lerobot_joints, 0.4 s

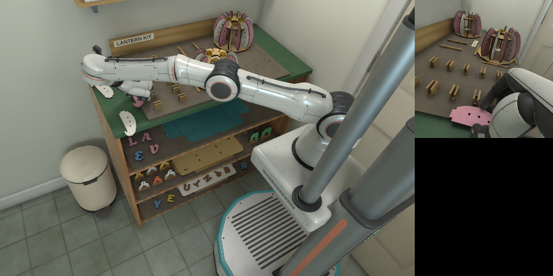R joints -49 75 28 -80 124 114, 667 423 896, 40 -6 -91, -16 -99 -1, 20, tips 21 37 176, 22 95 178, 9 62 106, -14 57 94, -30 56 85. Torso joints 530. Base. Camera -261 678 1699, 54 -37 -75, -49 -87 7
{"j1.pos": -48.6, "j2.pos": 74.6, "j3.pos": 27.5, "j4.pos": -80.1, "j5.pos": 123.7, "j6.pos": 113.8, "grip.pos": 15, "thumb_x.pos": 21.4, "thumb_y.pos": 37.4, "thumb_z.pos": 176.4, "index_x.pos": 21.9, "index_y.pos": 95.0, "index_z.pos": 178.0, "middle_x.pos": 8.7, "middle_y.pos": 62.1, "middle_z.pos": 105.6, "ring_x.pos": -14.3, "ring_y.pos": 56.9, "ring_z.pos": 93.9, "little_x.pos": -30.1, "little_y.pos": 55.6, "little_z.pos": 84.6, "t1.pos": 530.2, "forward.pos": 0.0, "left.pos": 0.0, "turn_left.pos": 0.0}

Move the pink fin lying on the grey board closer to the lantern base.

{"j1.pos": -48.6, "j2.pos": 74.6, "j3.pos": 27.5, "j4.pos": -80.1, "j5.pos": 123.7, "j6.pos": 113.8, "grip.pos": 8, "thumb_x.pos": 21.5, "thumb_y.pos": 43.4, "thumb_z.pos": 176.4, "index_x.pos": 22.1, "index_y.pos": 87.8, "index_z.pos": 178.2, "middle_x.pos": 8.4, "middle_y.pos": 62.2, "middle_z.pos": 105.5, "ring_x.pos": -14.4, "ring_y.pos": 56.8, "ring_z.pos": 94.1, "little_x.pos": -29.7, "little_y.pos": 55.7, "little_z.pos": 84.8, "t1.pos": 530.2, "forward.pos": 0.0, "left.pos": 0.0, "turn_left.pos": 0.0}
